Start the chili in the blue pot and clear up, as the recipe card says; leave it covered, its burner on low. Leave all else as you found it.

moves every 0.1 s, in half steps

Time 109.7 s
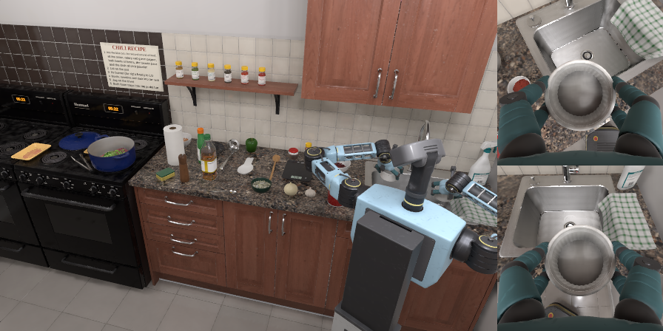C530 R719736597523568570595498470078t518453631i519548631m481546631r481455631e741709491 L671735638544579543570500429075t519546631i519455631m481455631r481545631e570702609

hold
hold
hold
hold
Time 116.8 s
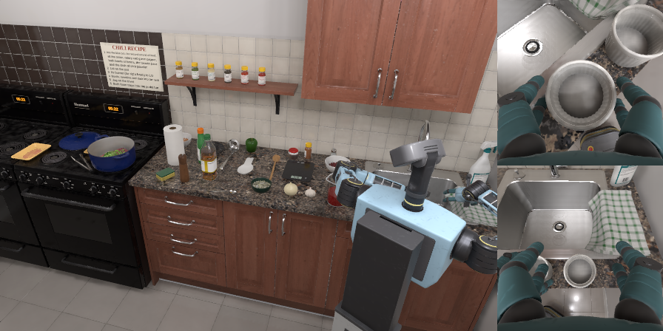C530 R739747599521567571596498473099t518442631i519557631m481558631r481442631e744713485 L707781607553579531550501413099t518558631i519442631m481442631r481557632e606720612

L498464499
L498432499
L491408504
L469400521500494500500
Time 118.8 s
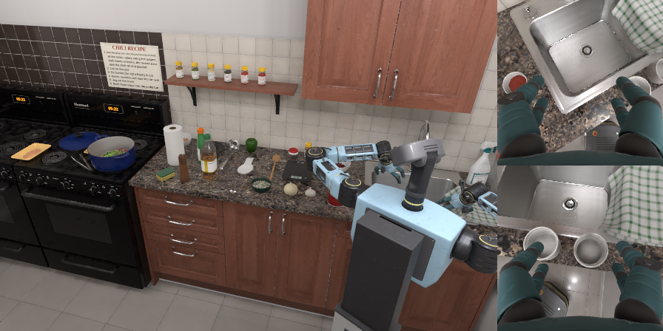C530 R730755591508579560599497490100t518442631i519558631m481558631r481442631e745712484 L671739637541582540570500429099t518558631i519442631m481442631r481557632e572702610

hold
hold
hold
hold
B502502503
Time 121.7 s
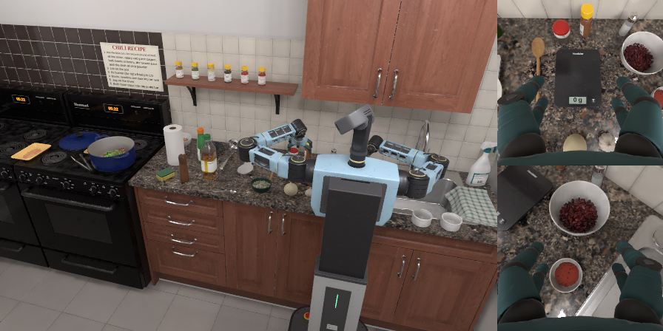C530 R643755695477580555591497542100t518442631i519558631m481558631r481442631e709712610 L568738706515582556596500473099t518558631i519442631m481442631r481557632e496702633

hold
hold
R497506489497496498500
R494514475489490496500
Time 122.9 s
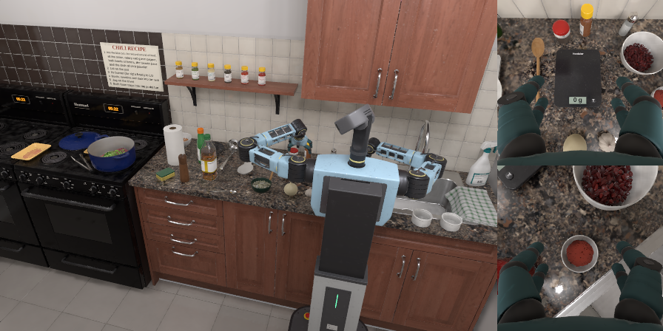C530 R639764684476591534582500557100t518442631i519558631m481558631r481442631e707713611 L568738706515582556596500473099t518558631i519442631m481442631r481557632e497702633

hold
R499528497
R499560497
R498586496
R499590497
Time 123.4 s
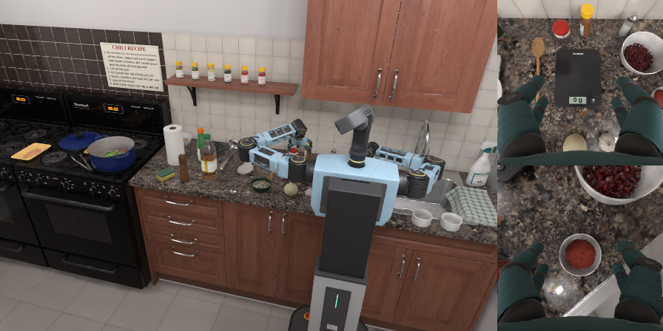C530 R639772684476591534582500557100t518442631i519558631m481558631r481442631e706716611 L568738706515582556596500473099t518558631i519442631m481442631r481557632e497702633

R499572497
R500550496
R500524496503502499500
hold
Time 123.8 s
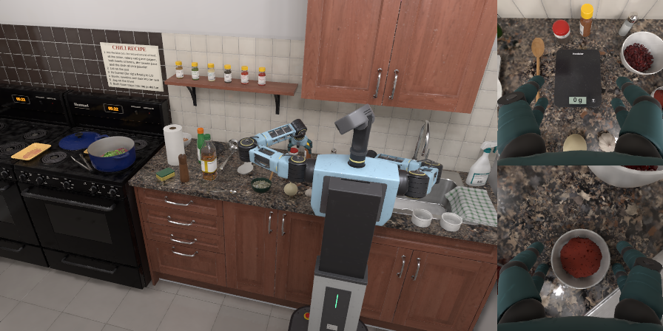C530 R638782684476591534582500557100t518442631i519558631m481558631r481442631e705721611 L568738706515582556596500473099t518558631i519442631m481442631r481557632e497702633

hold
R501500498500500500500t500505500i500496500m500495500r500504500
hold
Rt500505500i500496500r500504500
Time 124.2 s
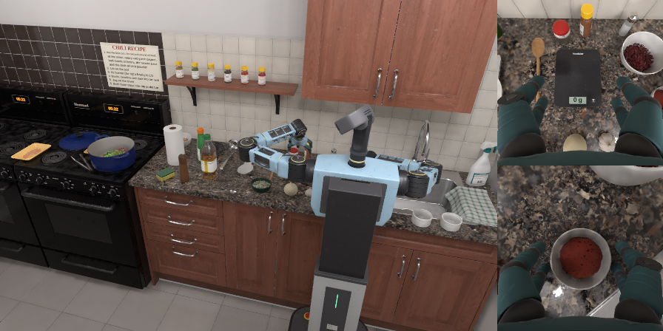C530 R638782684476591535582500557096t518444631i519557631m481556631r481444631e705721611 L568738706515582556596500473099t518558631i519442631m481442631r481557632e497702633

Rt500505500i500496500m500496500r500504500
Rt500505500i500496500m500496500r500504500
Rt500505500i500496500m500496500r500504500
Rt500505500i500496500m500496500r500504500
Rt500505500i500496500m500495500r500504500
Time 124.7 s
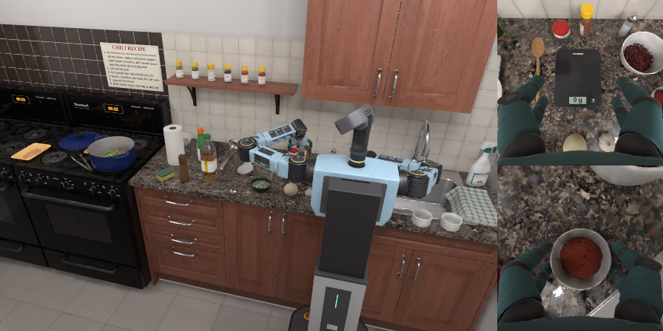C530 R638782684476591535582500557082t518453631i519551631m481550631r481450631e705721611 L568738706515582556596500473099t518558631i519442631m481442631r481557632e497702633

Rt500505500i500496500r500504500
Rt500505500i500496500m500495500r500504500
Rt501500500i500496500m500500499r500504500
Rt500499500i500496500r500504500
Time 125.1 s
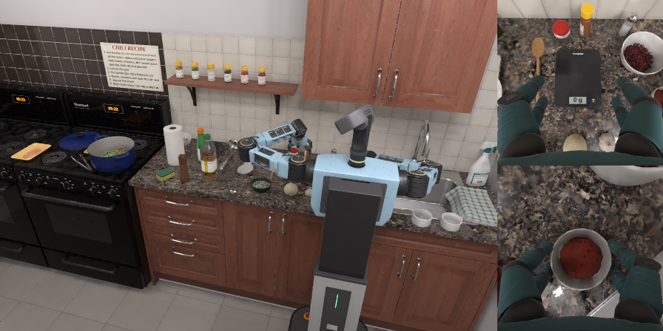C530 R638783684476591535582500557075t519456631i519547631m481547631r481455631e705721611 L568738706515582556596500473099t518558631i519442631m481442631r481557632e497702633

Ri500501500r500504500
Rm500500501r500499500
Rt500512499i500483499m500482500r500516499
Rt500523497i500465495m500464495r500533494
Rt500531494i500453488m500452488r500546487
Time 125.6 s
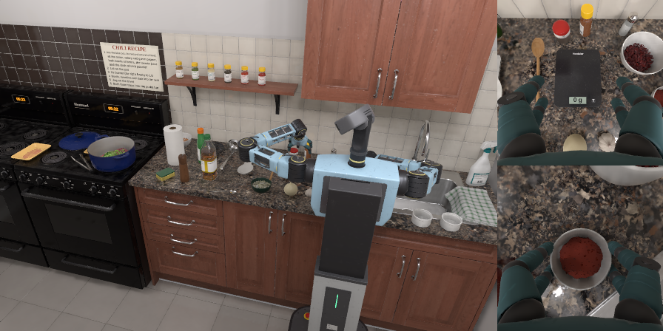C530 R638783684476591535582500557070t519458631i519545631m481545631r481458631e705721611 L568738706515582556596500473099t518558631i519442631m481442631r481557632e497702633

Rm500454488
hold
Rm500454488r500543488
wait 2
R502490497 L519506507499498497500t500487501i500511500m500511500r500489500
R502478497 L541516517497496494500t500487501i500512500
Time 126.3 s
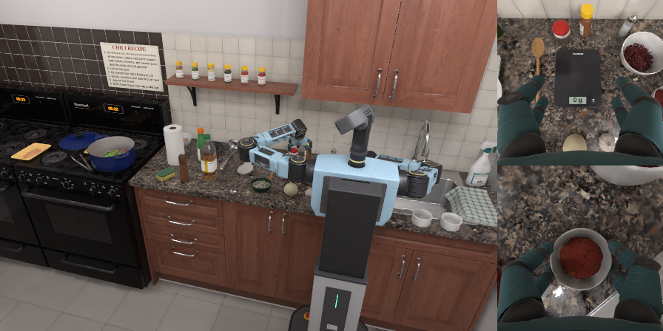C530 R638782684476591535582500557070t519459630i519545631m481544631r481459631e705721611 L569739706516582556596500474094t518555631i519444631m481444631r481556632e497702634

R502460497 L574532536493492489500t500488500i500511500m500511500r500490500
R501446498 L599544549492488486500t500490499i500511499m500511499r500490499
R503438499 L614552558490486485500t500490500i500511500m500511500r500490500
R503442499 L619554558491486483500t500488500i500512500m500511500r500489500
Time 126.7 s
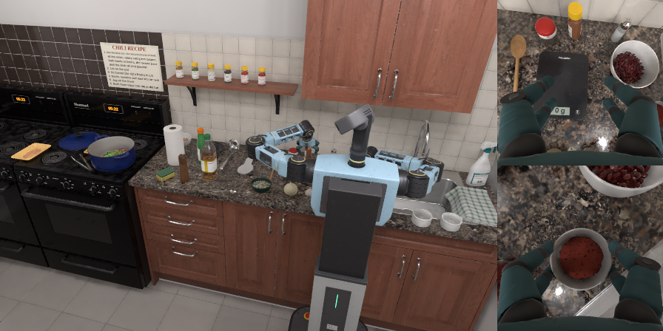C530 R638774684476591535582500557070t519459630i519545631m481544631r481459631e706717611 L583746714518583552598491480064t518539631i519458631m481458631r481542631e509705645

R502460497 L621552559491486481500t500488500i500512500m500512500r500488500
L615550556492486482500t500488500i500512500m500512500r500488500
L597542548493488484500t500488500i500512500m500512500r500488500
L575532535495492488500t500494500i500512500m500512500r500487500
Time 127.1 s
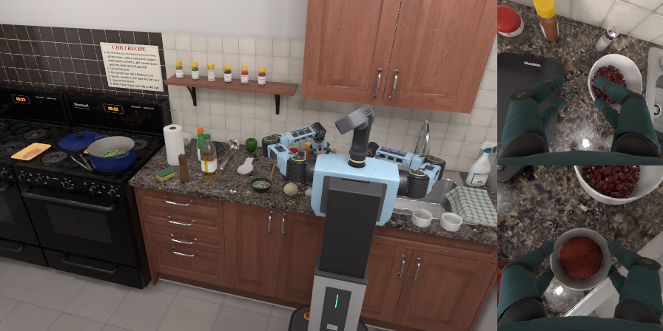C530 R639770684476591535582500557070t519459630i519545631m481544631r481459631e707715611 L601754723522585549598482488040t518526631i519470631m481470631r481531632e527710654

L544518519t500495500i500505500m500505500r500494500
L519506507500498496500i500505500m500506500r500494500
Lt500496499i500504499m500504499r500495499
Lt500491497i500513496m500513496r500487496
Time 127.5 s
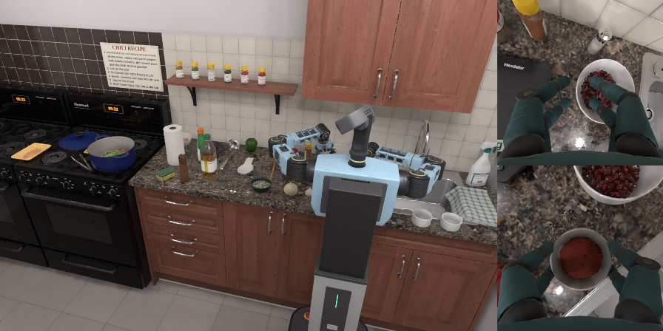C530 R639770684476591535582500557070t519459630i519545631m481544631r481459631e707715611 L609757727524585548597477491024t518519631i519479631m481479631r481521631e533711656

Lt500499500i500501500m500502500r500498500
L501504498t500502501
L504528500
L509558501i500498501
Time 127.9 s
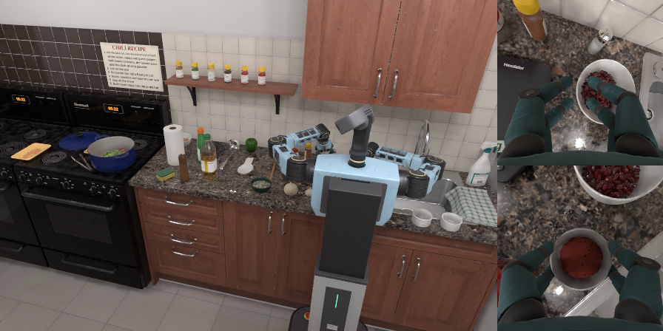C530 R639770684476591535582500557070t519459630i519545631m481544631r481459631e707715611 L609758727524584548597477491020t518518631i519482631m481482631r481518631e533712656

L512580500
L514586499502500501500r500501500
L513570498
L509548496
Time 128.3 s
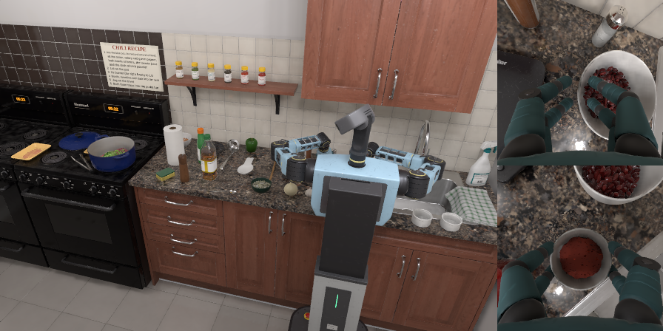C530 R639770684476591535582500557070t519459630i519545631m481544631r481459631e707715611 L611772728524584548597478491021t518519631i519481631m481481631r481519631e536717656

L506524494
hold
hold
Lt500495500i500505500m500505500r500495500
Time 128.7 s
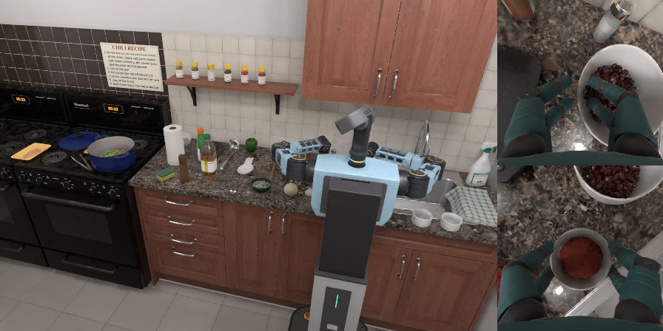C530 R639770684476591535582500557070t519459630i519545631m481544631r481459631e707715611 L612776728524584548597478491021t518519631i519481631m481481631r481519631e537719656

hold
Lt500494500i500505500m500505500r500494500
Lt500494500i500505500m500505500r500494500
Lt500494500i500505500m500505500r500494500
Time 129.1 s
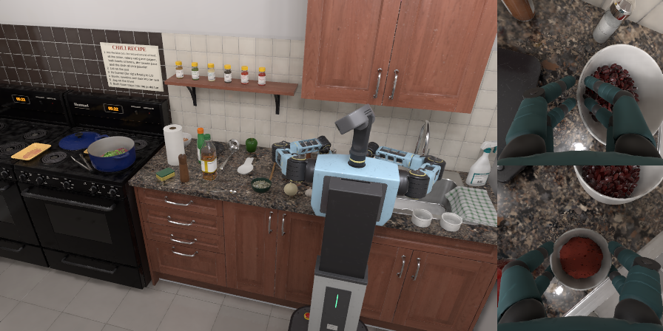C530 R639770684476591535582500557070t519459630i519545631m481544631r481459631e707715611 L612776728524584548597478491009t518512631i519486631m481487631r481513631e537719656

Lt500494500i500505500m500505500r500494500
Lt500500499i500505500m500500499r500496500
Li500505500m500500499r500499499
Li500505500
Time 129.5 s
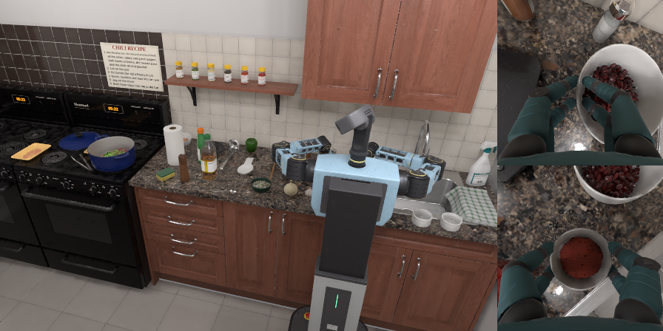C530 R639770684476591535582500557070t519459630i519545631m481544631r481459631e707715611 L612775728524584548597478491002t518511631i519492631m481487631r481511632e537719656

Lt500494498i500507497m500509497r500490496
Lt500484493i500521487m500523488r500475487
L499498497t500476487i500532476m500535478r500464476
Lt500475485i500535472m500537474r500462472
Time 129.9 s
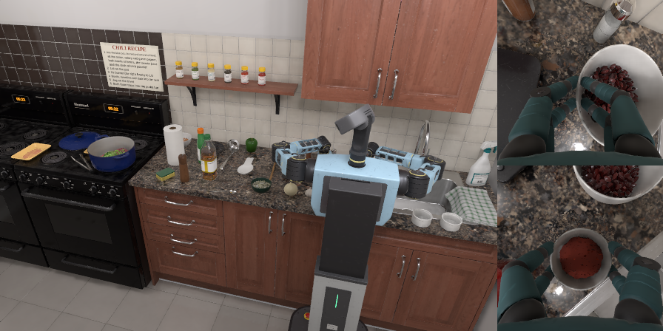C530 R639770684476591535582500557070t519459630i519545631m481544631r481459631e707715611 L612776728524584548597478491000t518507630i519494631m481489631r481508631e537719656

hold
hold
Lt501477486r500465473
hold
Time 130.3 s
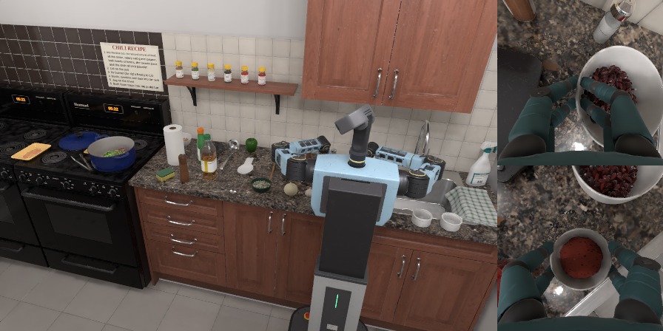C530 R638770684476591535582500557070t519459630i519545631m481544631r481459631e707715611 L611775728524584548597477491000t518507629i519494631m481490630r481506630e537719656

hold
hold
hold
hold
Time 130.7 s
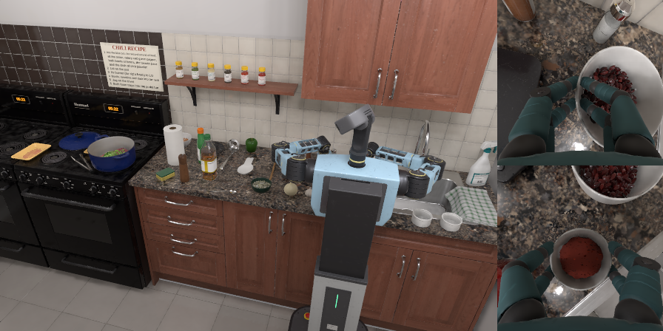C530 R639770684476591535582500557070t519459630i519545631m481544631r481459631e707715611 L611775728525584548597477491000t518507629i519494631m481490630r481506630e537719656

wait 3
Rt499528495i501454488m501454487r501543487
Ri501454488m501454487r501543487
Ri501454488m501454487r501543487
Ri501454489m501454488r501543488
Ri501454489m501454488r501543488
Ri501454488m501454487r501543487
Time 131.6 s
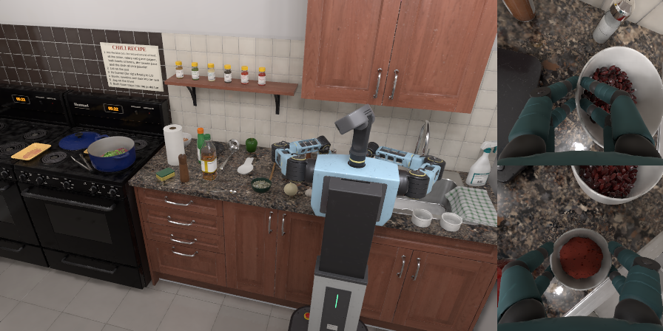C530 R639770684476591535582500557070t519459630i519545631m481544631r481459631e707715611 L611775728525584548597477490000t518507630i519494631m481490630r481506630e537719656

Ri501454488m501454487r501543487
Ri501454488m501454487r501543487
Ri501454489m501455488r501543488
Ri501454489m501455488r501543488
Ri501454489m501455488r501543488
Ri501454488m501455487r501543487
Ri501454488m501455487r501543487
Ri501454489m501455488r501543488
Ri501454489m501455488r501543488
Ri501454489m501455488r501543488
Ri501454489m501455488r501543488
Ri501454489m501455488r501543488
Ri501454489m501455488r501543488
Ri501454489m501455488r501543488
Ri501454489m501455488r501543488
Ri501454489m501455488r501543488
R511492493500504500500i501454489m501455488r501543488 L501494498
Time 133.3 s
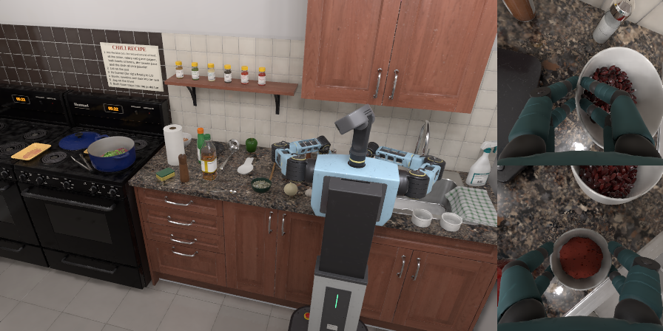C530 R639770684476591535582500557069t519459630i519545631m481544631r481459631e707715611 L611775728525584548597477490000t518507630i519494631m481490630r481506630e537719656

R530480485500510500500i501454489m501455488r501543488 L502484497499498502500
R558460472500522500500i501454489m501455488r501543488 L502464497
R587442459500534500500i501454489m501455488r501543488 L500438496
R608430447500542500500i501454489m501455488r501543488 L482418487500500500500
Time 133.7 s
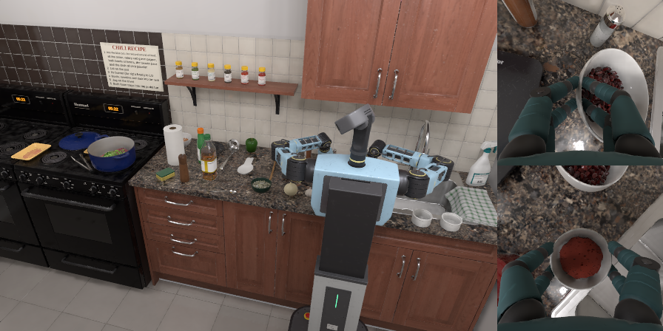C530 R649763680481591538590500545069t519459630i519545631m481544631r481459631e713713606 L612769728524584548597478491000t518508630i519495630m481491630r481505630e536717656

R618424442500546500500i501454489m501455488r501543488 L449412472499502497500e438458491
R619422440500546500500i501454489m501455488r501543488e566462416 L417414456500504493500e402466473
R618420442500548500500i501454489m501455488r501543488e556462417 L393414446500506488500e379470454
R618420442498548499500i501454489m501455488r501543488e545462415 L381420442500506488500e373474439
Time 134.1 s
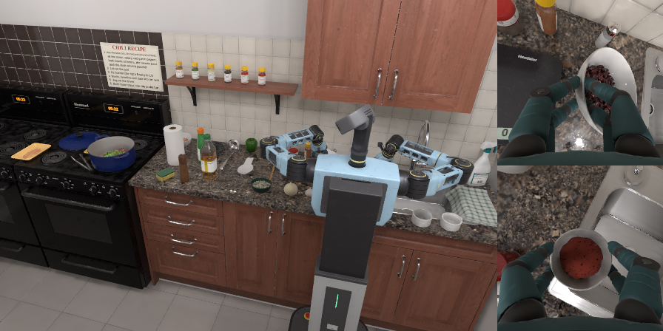C530 R668752671490590542598500522069t519459630i519545631m481544631r481459631e724707591 L601757722527584548596475490000t518508630i519495629m481492629r481506630e522711652

R620422443498548499500i501454489m501455488r501543488 L377422441500506488500
R621422444498548499500i501454489m501455488r501543488 L378426440500506488500
R621422444498548499500i501454489m501455488r501543488 L379426441500506488500
R621422444498548499500i501454489m501455488r501543488 L391432445500506488500
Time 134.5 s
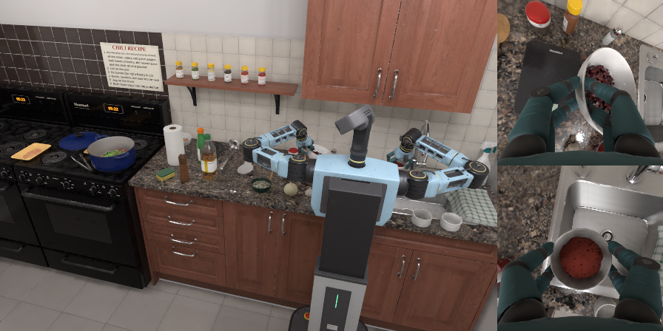C530 R691737661504590543600500490069t519459630i519545631m481544631r481459631e730702576 L577743711534581547594469486000t518508630i519495629m481492629r481506630e501706639

R621422444498548499500i501454489m501455488r501543488 L411442454499506490500
R621422444498548499500i501454489m501455488r501543488 L439460469500504493500
R623422445500548500500i501454489m501455488r501543488 L469476482
R611430449500544500500t500528496i501454489m501455488r501543488 L490488494
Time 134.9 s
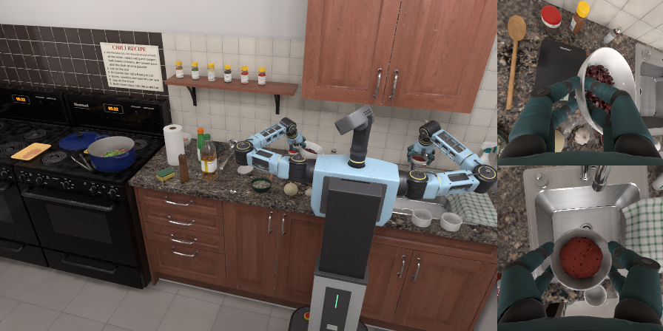C530 R712723652515590540593501463069t519459630i519545631m481544631r481459631e732699564 L567737706538580546593466484000t518508630i519495629m481492629r481506630e492704628

R593442457500536500500i501454489m501455488r501543488
R562460469498526499500i501454489m501455488r501543488
R533478483i501454489m501455488r501543488
Ri501454488m501455487r501543487
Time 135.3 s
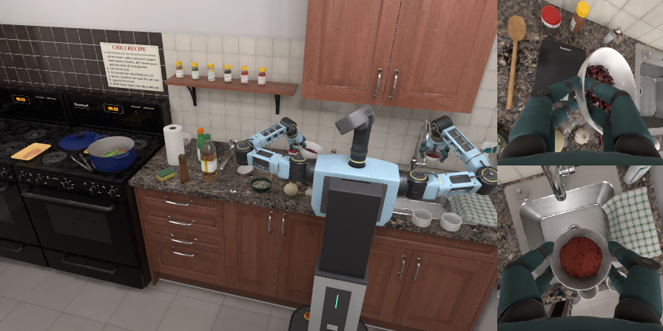C530 R722717647521591537587500450070t519459630i519545631m481544631r481459631e732698560 L567737706537580546593466484000t518508630i519495629m481492629r481506630e492704628

Ri501454488m501455487r501543487
Ri501454489m501455488r501543488 Li500533475m500534476
Ri501455489m501455488r501543488
Ri501455489m501455488r501543488
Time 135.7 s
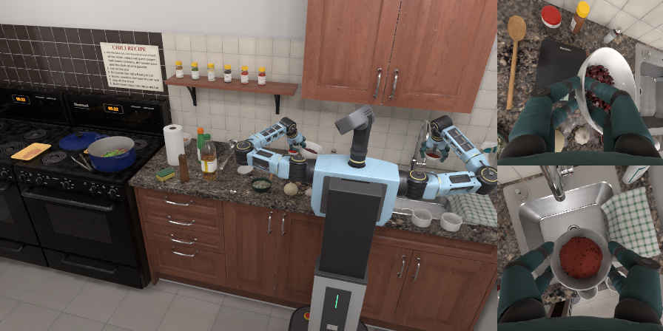C530 R722717647521591537587500450070t519459630i519545631m481544631r481458631e732698560 L567737706537580546593466484000t518508630i519495629m481492629r481506630e492704628

Ri501455489m501455488r501543488 B498500500
Ri501455489m501455488r501543488 B492499501
Ri501455489m501455488r501543488 L499496495 B485498502
Ri502455489m502455488r502543488 B478497502
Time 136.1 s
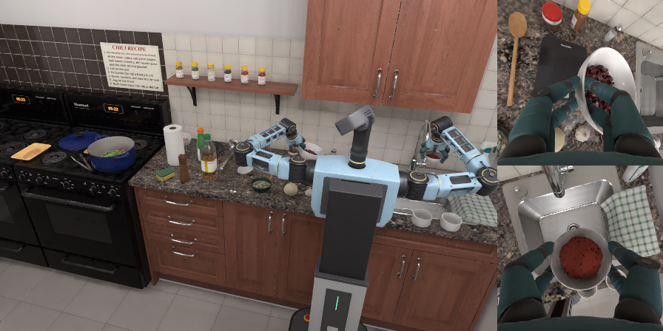C530 R722718645521591536587500451070t519459630i519545631m481544631r481458631e732698557 L567737704537581546593466484000t518508630i519495629m481492629r481506630e492704624

Ri502455489m502455488r502543488 B471496503
Ri502455489m502455488r502543488 B464495504
Ri502455489m502455488r502543488 B459494505
R500498496i502455489m502455488r502543488 B453494505
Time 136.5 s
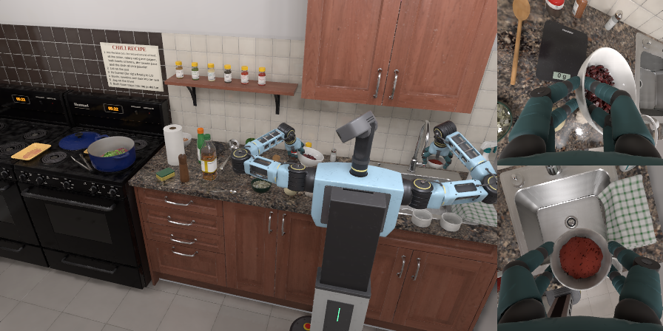C530 R718717630521591537587500452070t519459630i519545631m481544631r481459631e730698545 L563737687537580547593466485000t518508630i519495629m481492629r481506630e489704609

Ri502455489m502455488r502543488 B448493505
Ri502455489m502455488r502543488 B443492506
Ri502455489m502455488r502543488 B439491507
Ri502455489m502455488r502543488 B434491507
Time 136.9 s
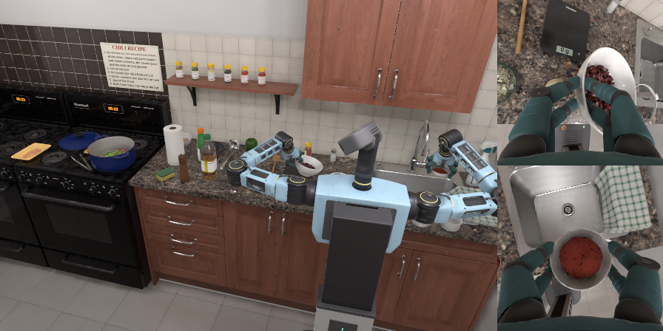C530 R714717608520591537588500453070t519459630i519545631m481544631r481458631e728698524 L557737662536580547593466487000t518508630i519495629m481492629r481506630e486704584

Ri502455489m502455488r502543488 B431490507
Ri502455489m502455488r502543488 B428490508
Ri502455489m502455488r502543488 B426490508
Ri502455489m502455488r502543488 B425490508
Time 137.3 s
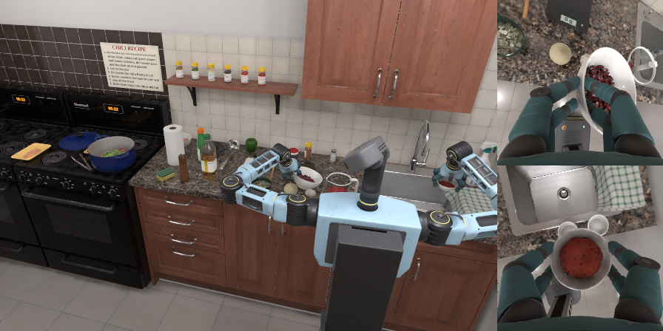C530 R709717580519591538589500455070t519459630i519545631m481544631r481459631e725698497 L552737631535580548593466489000t518508630i519495629m481492629r481506630e481704552

Ri502455489m502455488r502543488 B424489508
Ri502455489m502455488r502543488 B424489509
Ri502455489m502455488r502543488 B424489508
Ri502455489m502455488r502543488 B425489508
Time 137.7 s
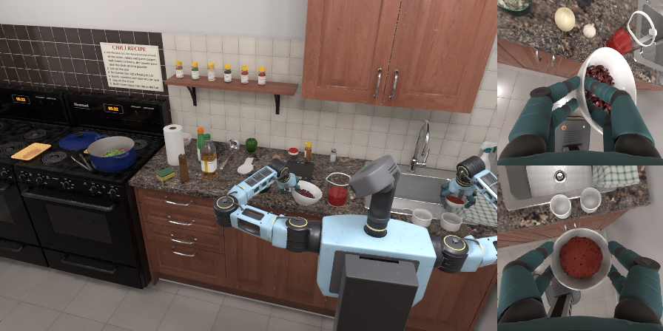C530 R705717551518591538590500457070t519459630i519545631m481544631r481458631e722698469 L546737598534580549594466491000t518508630i519495629m481492629r481506630e478704518

Ri502455489m502455488r502543488 B427490508
Ri502455489m502455488r502543488 B430490508
Ri502455489m502455488r502543488 B433491507
Ri502455489m502455488r502543488 B436491507
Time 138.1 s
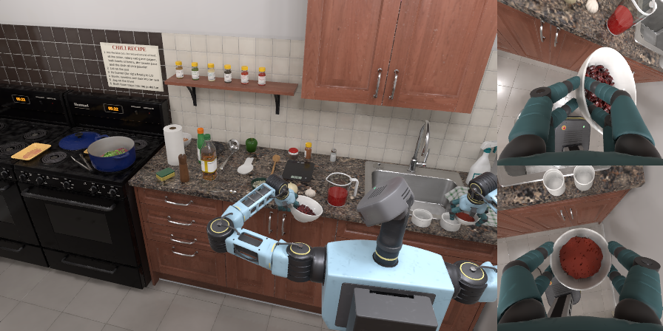C530 R702717525517591539591500459070t519459630i519545631m481544631r481459631e721698442 L542737568533580550594466493000t518508630i519495629m481492629r481506630e475704486

Ri502455489m502455488r502543488 B440492507
Ri502455489m502455488r502543488 B444492506
Ri502455489m502455488r502543488 B449493505
Ri502455489m502455488r502543488 B455494505
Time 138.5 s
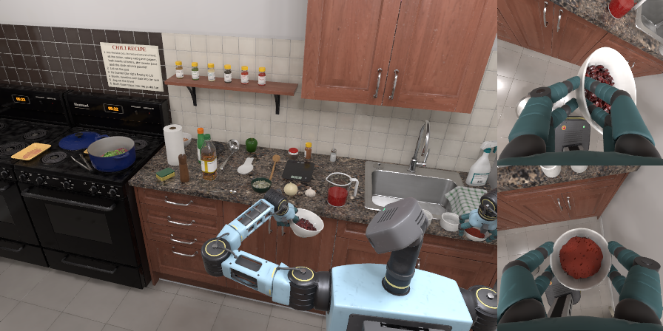C530 R699717503517591539592500461070t519459630i519545631m481544631r481459631e720698421 L539737544532580550594466495000t518508630i519495629m481492629r481506630e474704461

Ri502455489m502455488r502543488 B461495504
Ri502455489m502455488r502543488 B468496504
Ri502455489m502455488r502543488 B474496503
Ri502455489m502455488r502543488 B481497502
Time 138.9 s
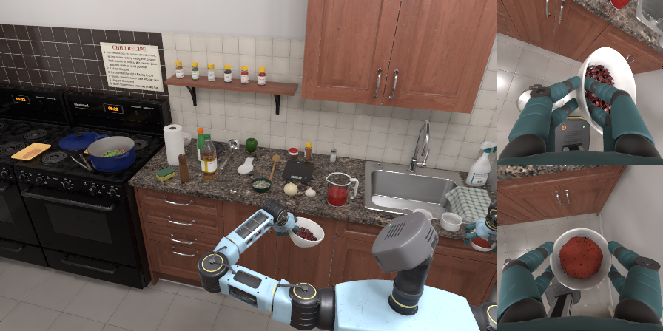C530 R698717493516591539592500462070t519459630i519545631m481544631r481459631e719698409 L537737532531580551594466496000t518508630i519495629m481492629r481506630e473704445

Ri502455489m502455488r502543488 B487498501
Ri502455489m502455488r502543488
Ri502455489m502455488r502543488 B499502500
Ri502455489m502455488r502543488 B501507500
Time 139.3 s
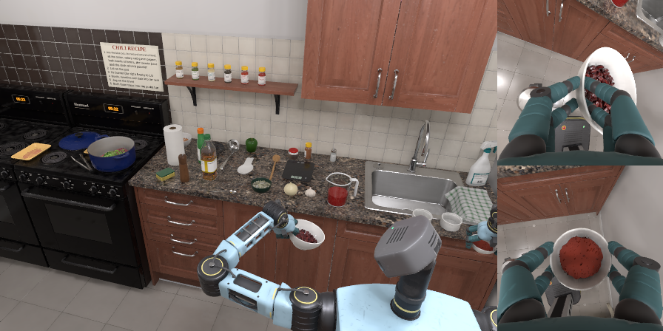C530 R698717490516591539592500462070t519459630i519545631m481544631r481459631e719698405 L537737529531580551594466496000t518508630i519495629m481492629r481506630e473704442

Ri502455489m502455488r502543488 B500514500
Ri502455489m502455488r502543488 B500520500
Ri502455489m502455488r502543488 B500525500
Ri502455489m502455488r502543488 B500531500
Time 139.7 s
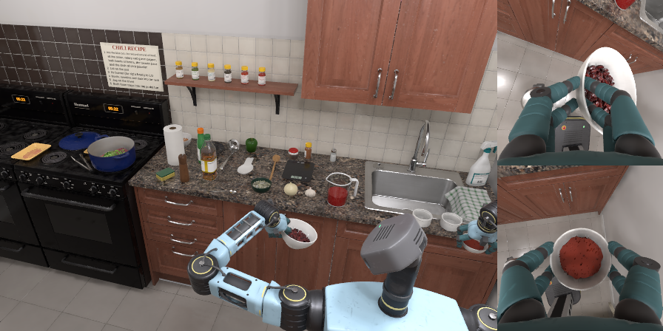C530 R689717491516591539592500462070t519459630i519545631m481544631r481459631e712698406 L528737530531580551594466496000t518508630i519495629m481492629r481506630e465704442

Ri502455489m502455488r502543488 B500536500
Ri502455489m502455488r502543488 B500541500
Ri502455489m502455488r502543488 B500546500
Ri502455489m502455488r502543488 B501551500
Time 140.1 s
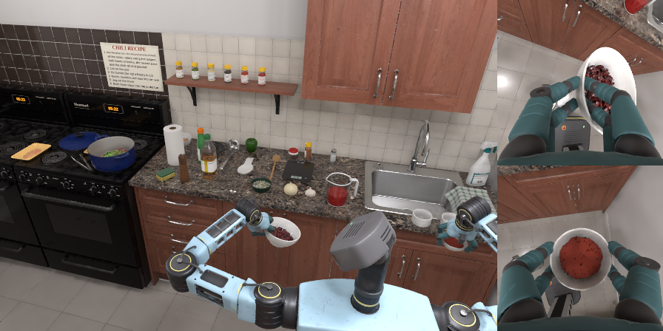C530 R672718494516591539592500462070t519459630i519545631m481544631r481459631e696698408 L511737533531581550594466496000t518508630i519495629m481492629r481506630e449704445

Ri503455489m502455488r503543488 B501555500
Ri503455489m503455488r503543488 B500559500
Ri503455489m503456488r503543488 B500562500
Ri503455489m503456488r503543488 B500565500
